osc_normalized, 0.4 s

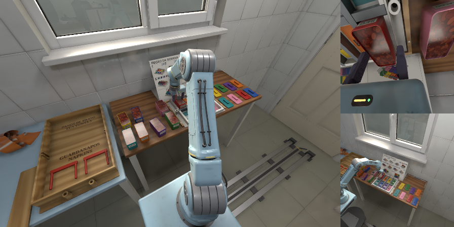R 605 -191 87, 0 2 -100, 0 100 2, 60. Base. Camera 11 147 661, 61 -32 -72, -46 -89 0

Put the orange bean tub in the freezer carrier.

[-0.199, 0.462, 0.101, -0.013, 0.004, -0.002, -0.82, 0.000, 0.000, 0.000]
